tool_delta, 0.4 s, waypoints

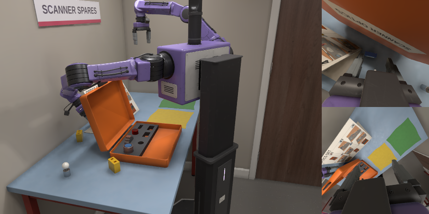R -126 158 1596, 0 100 0, 76 0 65, 94. L -358 520 1159, 58 82 3, 6 -1 -100, 67. Base. Camera 1453, -1 36 93, 100 2 0

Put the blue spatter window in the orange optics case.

R499499499 L506482504501500500500 B500500499
